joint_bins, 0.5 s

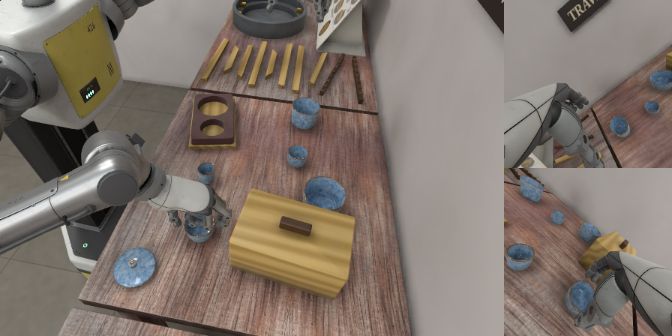R joints 38 89 -28 122 -106 63 -144, 519 -317 50, 3 1 -100, 98 21 3, 72, tips 11 7 134, 25 95 135, 6 95 135, -11 43 71. L joints 99 59 -58 113 80 -96 74, 627 129 306, 0 0 -100, -100 0 0, 104, tips 9 10 133, 25 -112 135, 6 -113 135, -11 -113 131. Torso joints 572. Camera 682 -624 608, -12 64 -76, 98 22 3

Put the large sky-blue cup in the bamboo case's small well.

126 127 127 128 124 126 129 144 129 133 128 128 121 128 128 121 128 128 128 128 128 128 128 128 128 128 128 255 128 128 128 128 128 128 128 128 128 128 128 128 128
